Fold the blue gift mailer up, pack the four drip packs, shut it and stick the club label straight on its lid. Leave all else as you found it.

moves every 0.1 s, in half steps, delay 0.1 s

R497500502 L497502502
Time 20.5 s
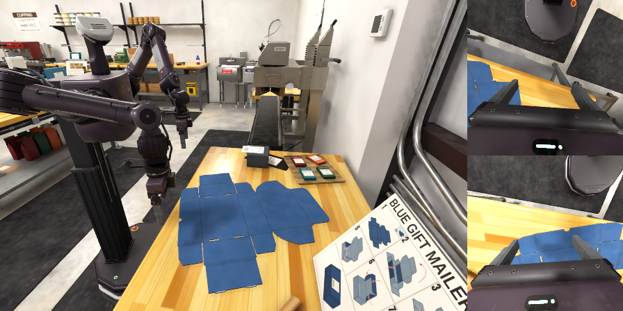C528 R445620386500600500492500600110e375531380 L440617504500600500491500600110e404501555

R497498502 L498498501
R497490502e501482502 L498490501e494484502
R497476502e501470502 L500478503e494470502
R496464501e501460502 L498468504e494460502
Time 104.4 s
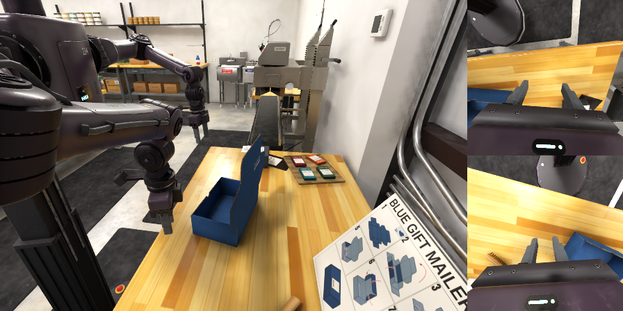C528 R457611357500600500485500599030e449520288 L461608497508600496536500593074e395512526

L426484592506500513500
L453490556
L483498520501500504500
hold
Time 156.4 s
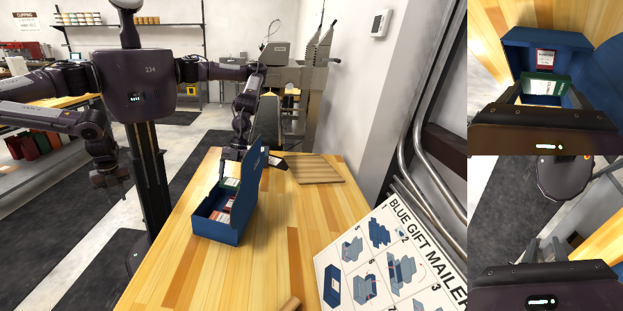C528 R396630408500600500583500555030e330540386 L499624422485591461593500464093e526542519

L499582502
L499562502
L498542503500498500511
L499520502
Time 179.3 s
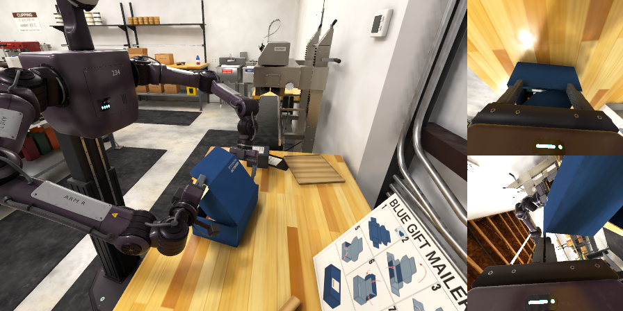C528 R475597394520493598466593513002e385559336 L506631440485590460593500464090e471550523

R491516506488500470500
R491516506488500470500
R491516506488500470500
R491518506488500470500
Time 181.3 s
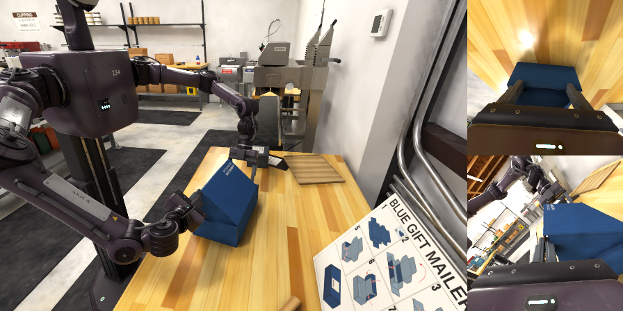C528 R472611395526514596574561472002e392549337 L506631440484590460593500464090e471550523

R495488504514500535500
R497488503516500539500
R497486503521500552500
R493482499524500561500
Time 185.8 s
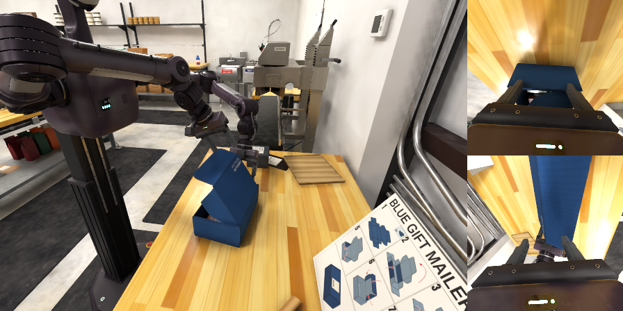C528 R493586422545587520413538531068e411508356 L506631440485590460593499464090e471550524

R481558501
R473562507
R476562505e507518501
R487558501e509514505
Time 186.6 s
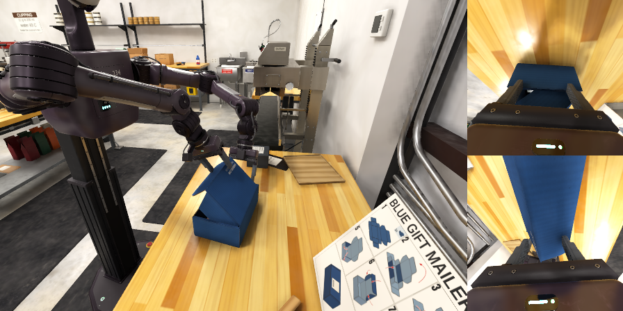C528 R489607423544587521413537532068e414518355 L506631440485590460593499464090e471550524

R516530491506500519500
R512532493510500524500
R503538497510500524500
R496542500506500519500
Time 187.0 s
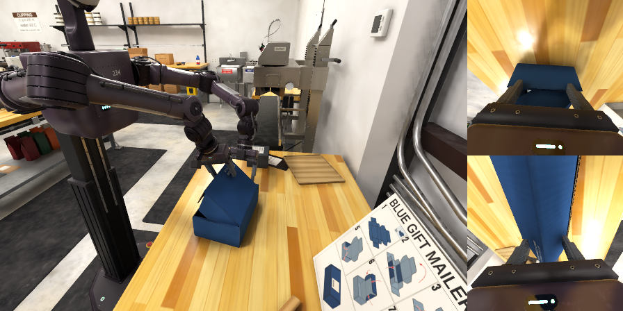C528 R492614422531591525408522533068e418523358 L506631440485590460593499464090e471550524

R490542502501500502500
R486542501496500489500
R476536505496500489500e494502491
R471526507499502498500
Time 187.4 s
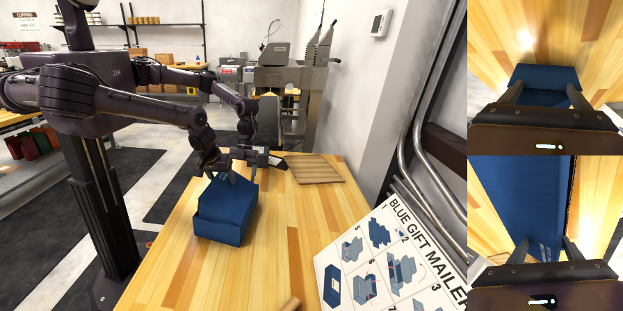C528 R490621423529592526408519533069e419527359 L506631440486590460593499464090e471550524

R465522510504500509500
R466522511506500515500
R472524511506500515500
R478524509504500511500
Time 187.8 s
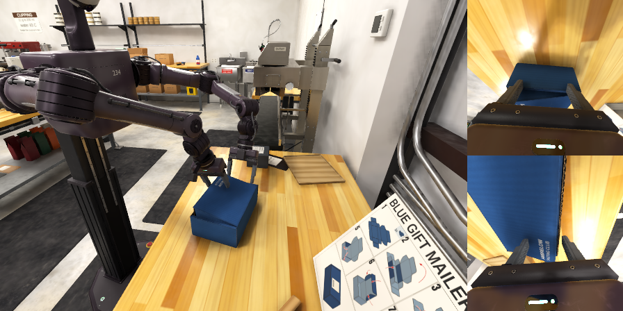C528 R485626424526593527407516534068e419529358 L506631440485590460593500464090e471550524

R484524504
R490524502
R494514500
hold
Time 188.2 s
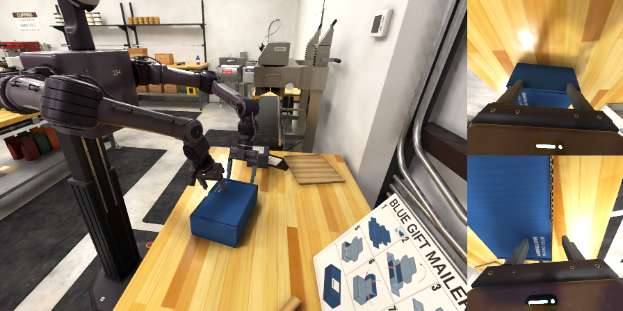C528 R482631425522593529407511534068e419532359 L506631440484590460593500464090e471550523

hold
R493480499499498503460 L496468523501498493460
R491456495499500503460 L498434548502496484460
R496448478501502502460e483456485 L495432573502492471460
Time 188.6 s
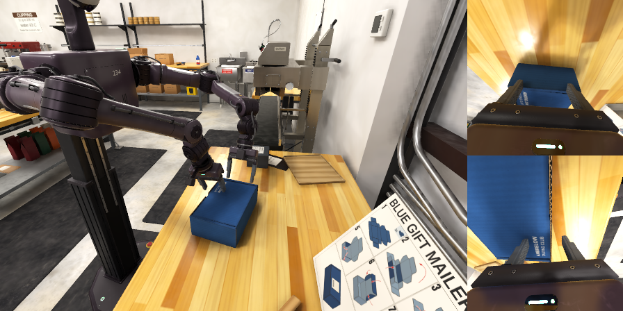C528 R481630425521594528406511534068e419531359 L506629442486591461593499464090e470549526

R496462458500500504460 L484452590503488464500e453466614
R502474445498500505473 L482460595502486462500
R507482437498502505500 L482462595502486461460
R508486434500502504500 L485468597503486460467
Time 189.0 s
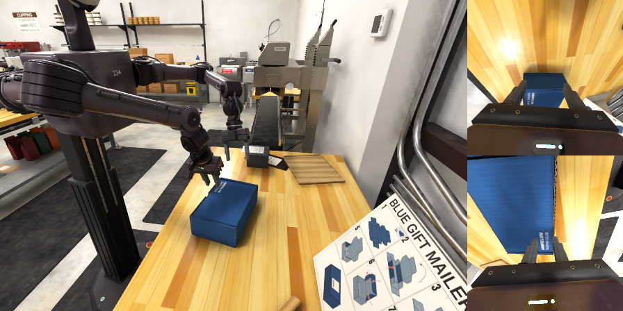C528 R481620418519594528406509534024e415524355 L504616461512592462593476472068e460542551

R506488435500502504500 L485474598503486460500
R505486438498500505500 L484482601503486460500
R503484438498500505500 L481488604503488460500
R504486440500502504500 L481496604502488461500
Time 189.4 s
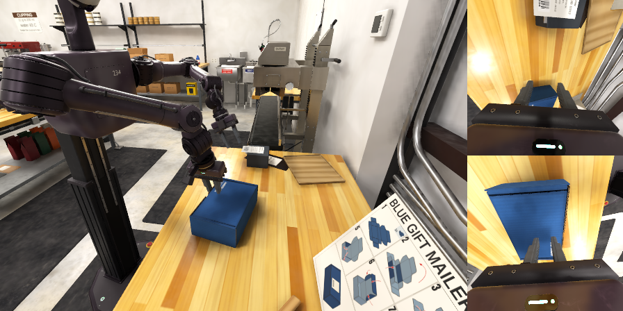C528 R483617403515595526407505535024e412522351 L501609483544584468584449481042e437538572

R505488438498502505500 L482502602502486461500
R506488439 L485506597502486461500e383468525
R506488444499502503500e496478501 L487510591502488462500e408472511
R504488445498502505500 L486510589500488463500e437476504
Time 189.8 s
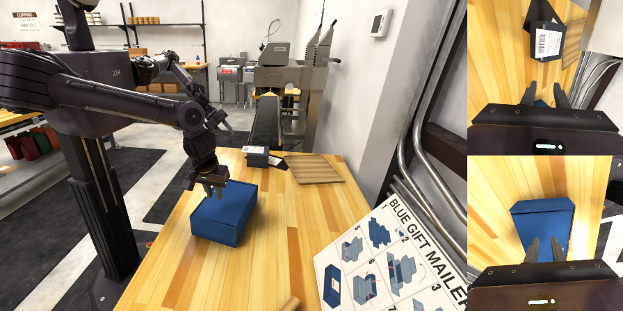C528 R485613390513596525407503536024e409521349 L497609506569568475567427488035e410530581

R506486444 L486510594502488462500
R503494458499502503500 L487508576503490471500
R501496480 L493502535
R498500494 L498502505500498494500
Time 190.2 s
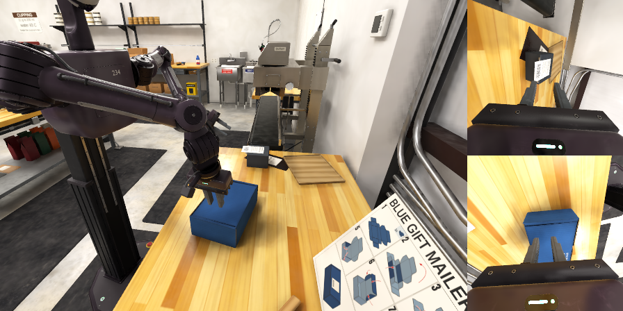C528 R486610379510596524407500537024e409518349 L494611525586549483548413491035e402526582

hold
hold
hold
hold
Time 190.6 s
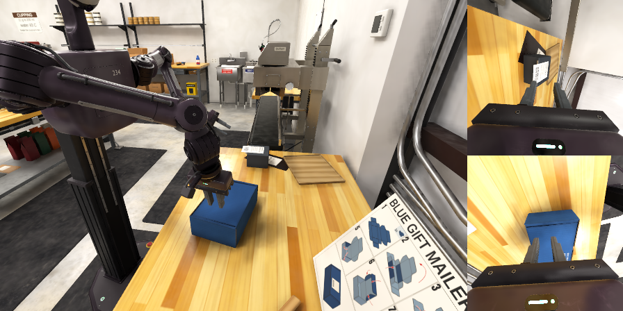C528 R487610379510597524407500538024e409518350 L494611526587547484546412491035e402527582

hold
R495500498 L496500495
hold
L496502495
hold
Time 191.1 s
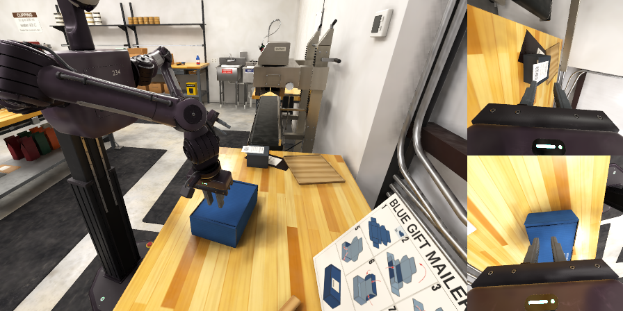C528 R486610379510597524407500538024e408518349 L494610526587547484546412491035e402527582

hold
L511530489497500488500
R497502499 L527558481496500478500
L536570477496500474500
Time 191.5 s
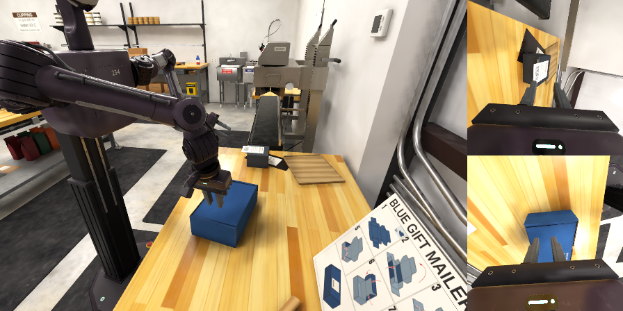C528 R486610379510597524407500538024e408518349 L495614524589541483541409493035e408530582

L536568477495500472500e637584443
L533564474495500472500e602592438
L535550475495500476500e555580450
L543534479497498482500e523558467
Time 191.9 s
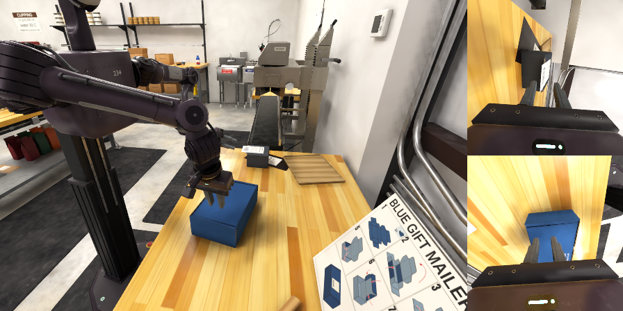C528 R487611379510597524407500538024e408518349 L504629519596522481522402496035e437550570

L550520484499498487500e509530484
L548510490500500494500e502510495
L530504494
hold
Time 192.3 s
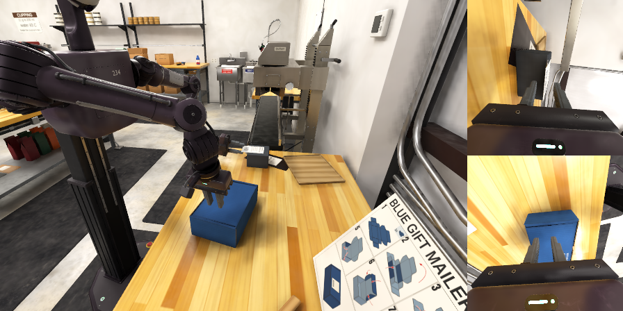C528 R486610379510597524407500538024e408518349 L515632516597514481513401497035e441560564

L499500498
L497500499500500500466
hold
hold
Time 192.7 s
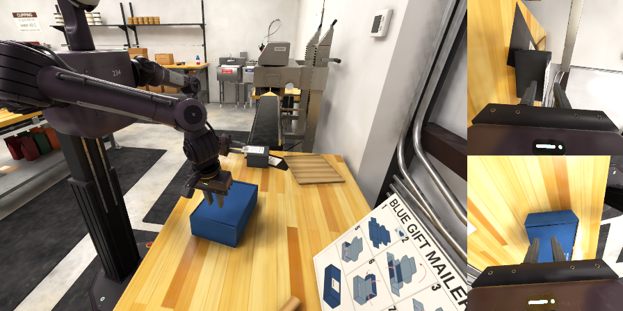C528 R486610379510597524407500538024e408518349 L515632516597514481514401497035e441560564

hold
hold
hold
hold
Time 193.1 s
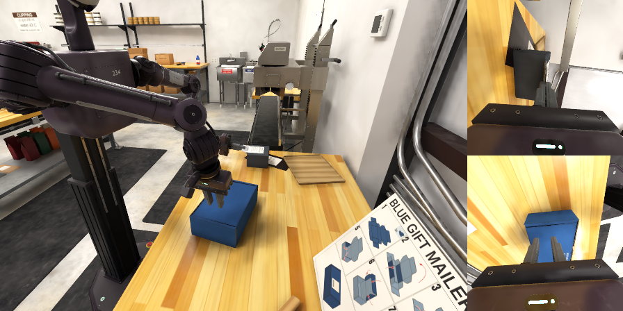C528 R486610379510597524407500538024e408518349 L516631516597513481513401498000e441560564

hold
L492486501500500494500
L487466501497500486500e484492515
L481448501499498492500e471474531
L474440504501498502500e467446541
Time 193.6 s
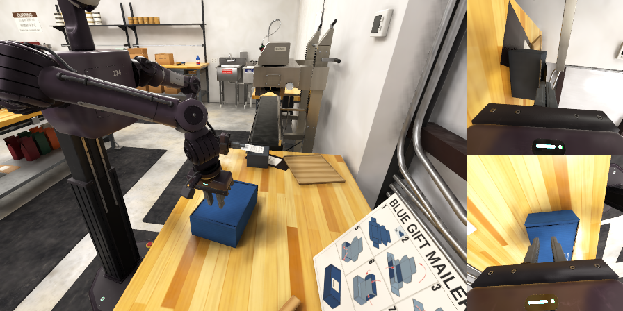C528 R487610379510597524407500538024e408518349 L515628516598508481508400499000e440561565

L455438507502500506500
L436444502502502506500
L431458474500504506500
L440474440500504506500
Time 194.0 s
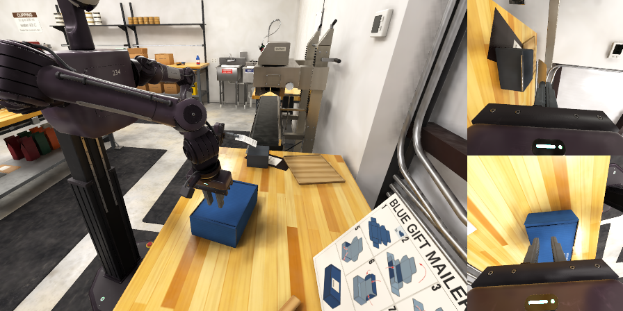C528 R486610379510597524407500538024e408518349 L505614517598511482511401498000e433550573

L460488415501504502500
L476498402500504500500
L483504397500506500500e514562471
L483504397500506500500e502570471
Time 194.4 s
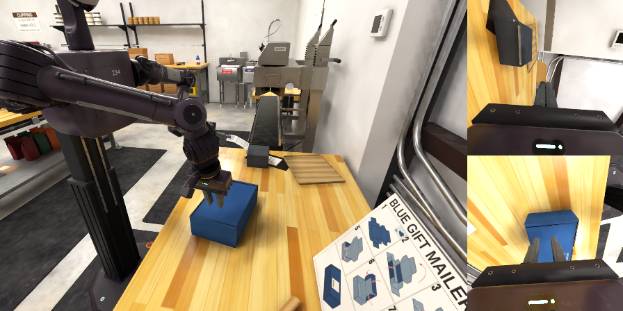C528 R486610378510597524407500538024e408518349 L496610501597515479514401497000e435556570

L481504398501504502500e493578466
L483502397501504502500e486580460
L483502397500506500500e480582454
L483504397500506500500e472584446
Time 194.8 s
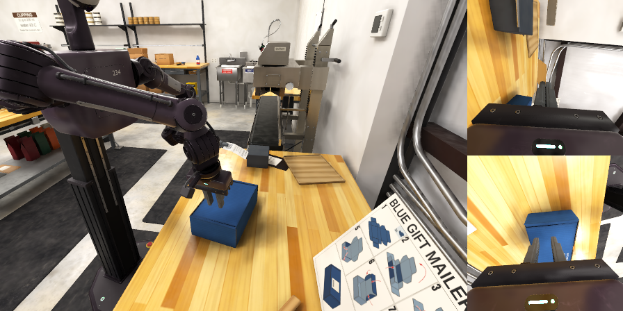C528 R486610379510597524407500538024e408517349 L493611478596516475515401496000e434574561

L485502398500506500500e463582439
L485502398500506500500e453580430
L483504399500506500500e447576422
L482504400e447566416
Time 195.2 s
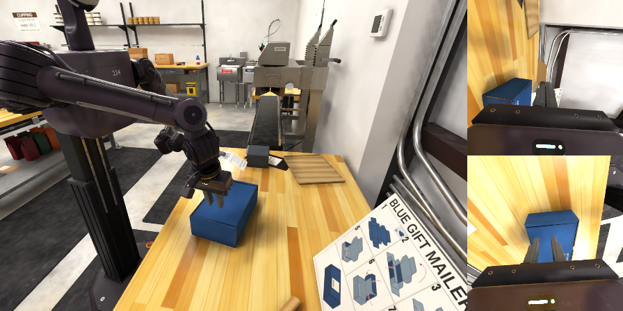C528 R486610378510597524407500538024e408518349 L490611455594516471515401495000e425593547

L483504399501506502500e466552410
L483502399501506502500e490536409
L485502398500506500500
L485502398500506500500
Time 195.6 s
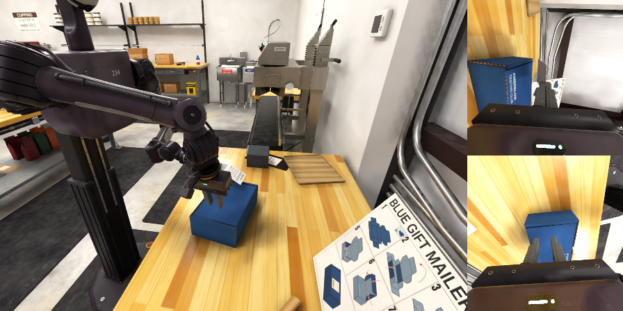C528 R486610378510597524407500538024e408518349 L487612432593517468516401494000e416605528

L483504399501506502500
L483504408
L489502444498504501500
hold
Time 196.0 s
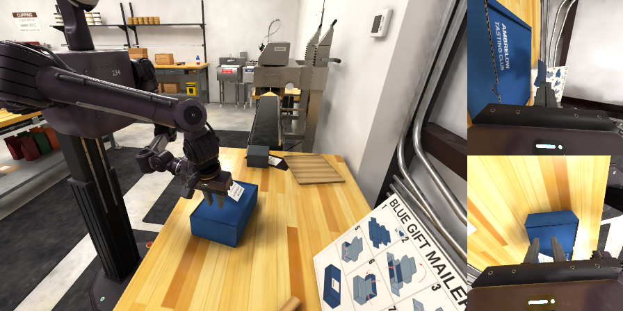C528 R486610378510597524407500538024e408518349 L485612410592517465516402493000e415609508

L500502504
L500502504500500500500
hold
R500502504 L498504501
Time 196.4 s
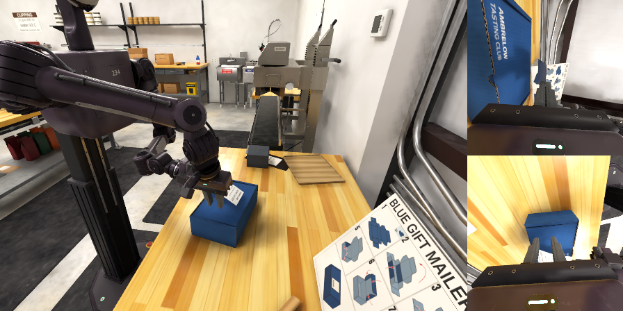C528 R486610378510597524407500538024e408518349 L484612408592517464516402494000e415609506

R511510522 L499518503500502500500
R523518542 L498534505
R529522555 L498536505
R530522555498498501500 L498532505
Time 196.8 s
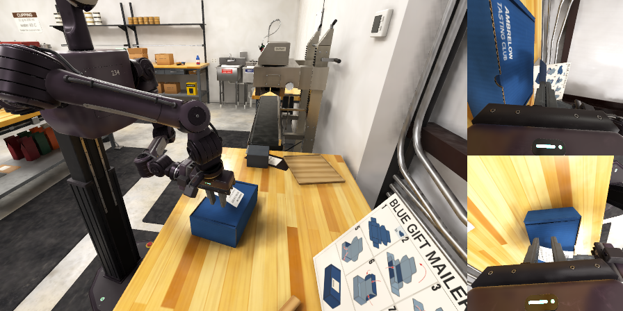C528 R489612382510596524407500538024e412519352 L484616407591517463516402493000e414609507

R527522552 L495528504500502500500
R527520552 L493526503
R527520552 L493524503
R526524550 L493522503
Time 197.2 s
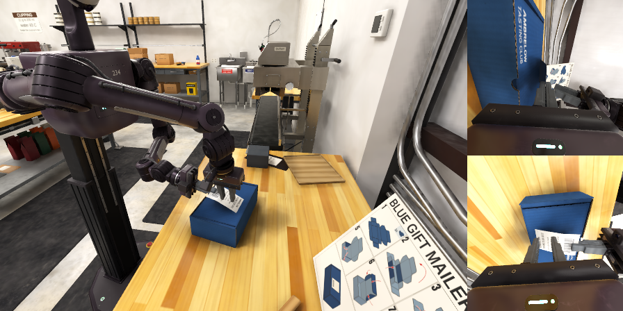C528 R496617394509597524407500537024e420523361 L483622408591517463516402493000e413609508

R520544539 L497514503
R511560528 L499506503
R503554514e513520521
R500534504 L497502499500500500510e512498497
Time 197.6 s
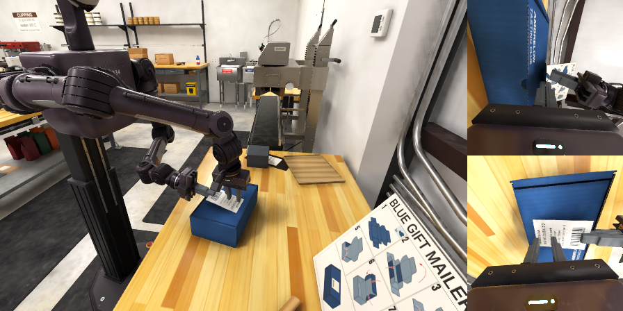C528 R500626403509597524407500537024e425530369 L483625409591517463516402493000e413609508

R498514501 L497500499500500500507
hold
hold
hold
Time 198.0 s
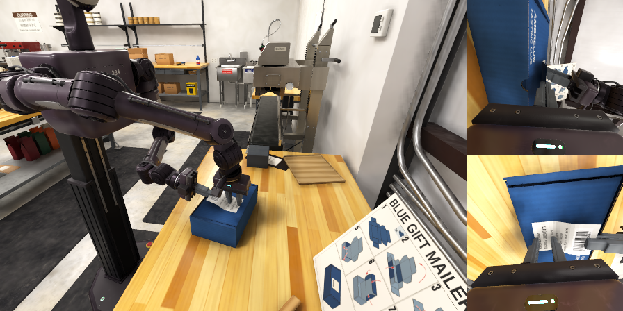C528 R500629403509597524407500537024e426532370 L483625409591518463516402493000e414609508

L498502501
L498502501500500500506
hold
L500502500
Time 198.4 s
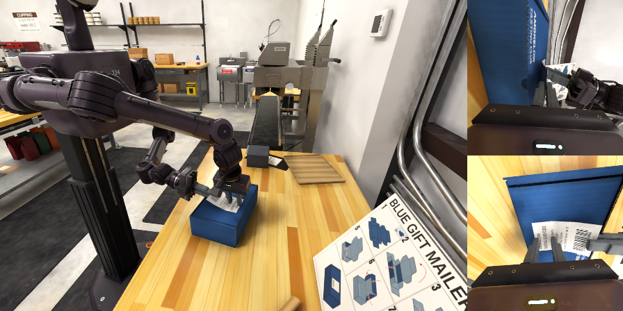C528 R500629403510597524407500537024e426532370 L482625408591518463516402493004e414609508

hold
L500502500500500500504
hold
hold
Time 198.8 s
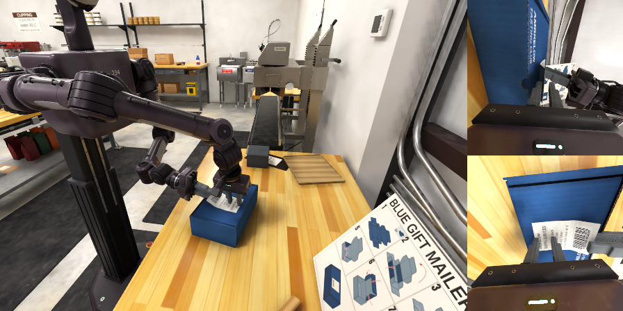C528 R500629403510597524407500537023e426532370 L482625408591518463516402493014e414609508

hold
hold
L501502502
hold
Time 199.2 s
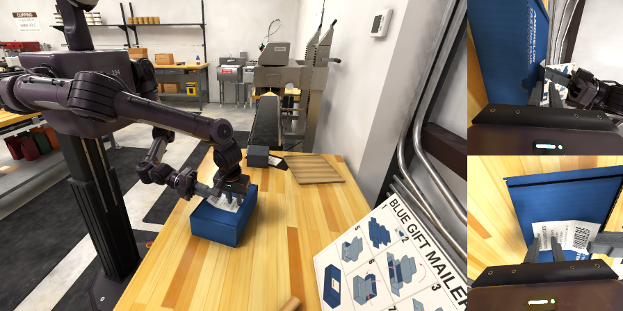C528 R501629403510597524407500537023e426532370 L482625408591518463516402493014e414609508

L503502503
hold
hold
hold
